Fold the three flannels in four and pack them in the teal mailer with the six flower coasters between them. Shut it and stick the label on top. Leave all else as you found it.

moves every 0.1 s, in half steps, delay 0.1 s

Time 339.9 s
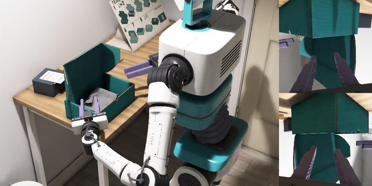C534 R483736638406520473524485404045e600686693 L447734585489501599402513489044e506722464

R516486530522490485500 L475476476500508518500
R516484530522490485504 L474476478500510516500
R509482523514488491500 L479482485502510511500
R502486519507488496500 L483488494501512504500
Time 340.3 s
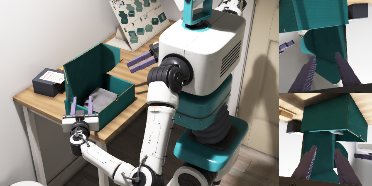C534 R486732644411534470531498405045e607677692 L442728580495500600400501495048e502721463

R500492518505488495500 L484490498500512500500
R499492520505488497505e517518490 L484490496500512500503
R498488528503482497500e517528490 L481488495500514500500
R495480538501474496500 L474484496498520500500
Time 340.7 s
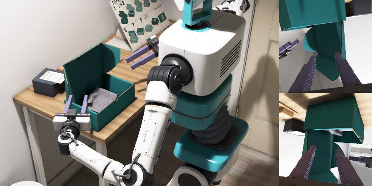C534 R487730649415538463540500408050e611677691 L438726579505500600400500505048e495720465

R492470543500468498500 L468480495498524500500
R492468543502466500500 L467480492500524500500
R491472539500468502503 L469480491500524500500
R486476534495472503500 L469480491500524500500
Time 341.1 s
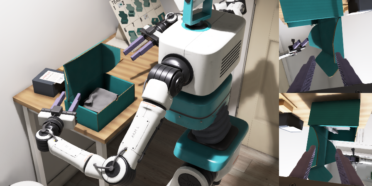C534 R485724658427539445560501420053e609681691 L432722577522500597403500522051e482718470

R477478528490474508500 L467482501500524500500
R471480520487478513500 L466484513500524500500
R466482515484482517500 L466484523500522500500
R468484513482484516500 L467484527500522500500
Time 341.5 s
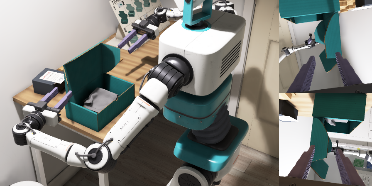C534 R479719664437527427575500434053e593690693 L424718579542500591409500542051e464715487

R471484512484486515500 L469486528500520502500
R469486509487488513500 L473488529500516502500
R469488501487490513500 L483492531500512502500
R469490493487492513500 L494496536501508502500
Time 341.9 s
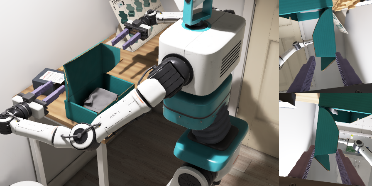C534 R473716666442513420581501441053e583695692 L418715584553500585415499553051e455710501

R470494489489496514500 L500496535501504504500
R474494490489498512500 L501498531501502504500
R480496489494498507500 L501498523
R486498489 L504500517
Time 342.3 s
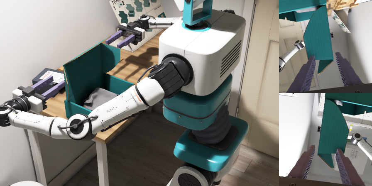C534 R467715664444500417583503444053e572700689 L418714591556500583417496556051e451707510

R491500488 L507500514500500500500
R493500488 L509500512
R491500486 L509500514
R489500485 L511500515
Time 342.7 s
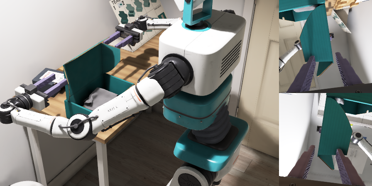C534 R465714661445500417583504445053e570701688 L420714594556500583417496556051e452708511

R488502483 L512500517
R488502481 L512500517
R488500481 L512500519
R488500483 L512502519
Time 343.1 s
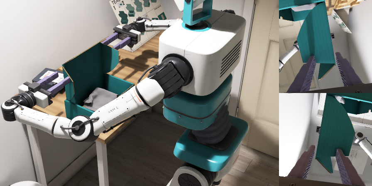C534 R462714657445500417583504445053e569702687 L423714598556500583417496556051e453710511

R488500483 L512502519
R488500483 L510502517
R487502485 L511500515
R489502485e494498501 L509500514
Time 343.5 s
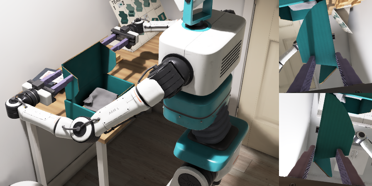C534 R460714653445500417583504445053e568702687 L425714602556500583417497556051e454711511

R491500486e496496501 L507500514
R490500481 L511500515
L513500515
R492500480
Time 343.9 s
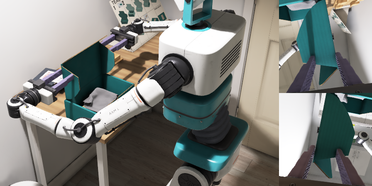C534 R459714653443500418582504443053e568702687 L425714603555500584416497555051e454712511

hold
hold
R499500485 L510500509
R504500493 L506500501
R507500497 L501500496
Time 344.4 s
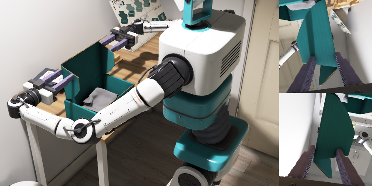C534 R459714653443500418582504443053e568702687 L425714602555500583417497555051e454712511

R507500504500496500514 L497500493500502502516
R506500508 L496500493
L496500493
R501500502
